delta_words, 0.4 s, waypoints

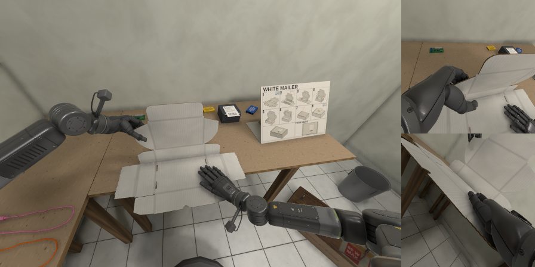R 59 627 317, -33 86 38, -58 -50 64, 28, tips 55 104 74, 27 142 97, 5 153 103, -17 144 98, -40 122 86. L -213 376 412, 69 72 3, 23 -18 -96, 51, tips 15 -14 124, 21 -80 126, 4 -80 126, -13 -80 122, -27 -81 109. Base. Head -10 38. Camera 1350, 1 67 74, 100 -1 0

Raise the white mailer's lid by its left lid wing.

R right 3 down 10 near 2 tipnear 2 cw 1 tipright 1 close 15t501500500i499495504m499495506r499495505l500499502 L down 3 near 19 tipaway 2 cw 4 tipleft 3 open 20t500512500i500488500m500487499r500489499l500488499 E500500
